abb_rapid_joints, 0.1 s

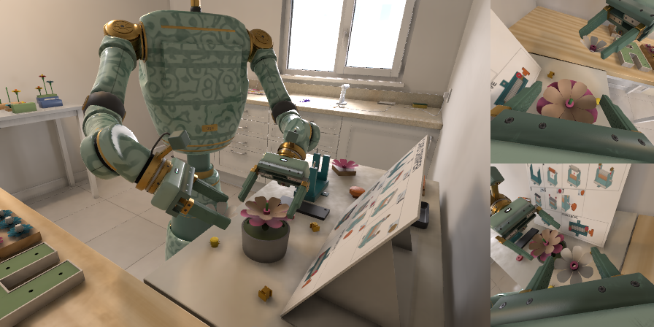R joints 56 18 -24 45 -121 85 -98, 649 -168 1012, 30 78 -55, 93 -36 -1, 70. L joints 45 2 -35 62 -138 58 -57, 612 -47 975, 41 -72 -56, -87 -50 1, 110. Torso joints 422. Base. Camera 1053 -338 1281, -82 44 -38, 46 89 2
T_ROB_R: MoveAbsJ [56.1,18.5,-24.2,44.8,-121.2,85.1,-98.2], vmax, fine, tool0;
T_ROB_R: g_MoveTo 69.6;
T_ROB_L: MoveAbsJ [45.3,1.8,-34.9,61.6,-137.7,58.3,-57.4], vmax, fine, tool0;
T_ROB_L: g_MoveTo 110.0;
Set_torso [421.9];
Set_base [0.0,0.0,0.0];

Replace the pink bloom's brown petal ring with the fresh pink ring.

T_ROB_R: g_MoveTo 69.3;
T_ROB_L: MoveAbsJ [45.0,1.5,-34.8,60.4,-137.0,57.3,-58.4], vmax, fine, tool0;
Set_base [-0.1,0.0,0.0];
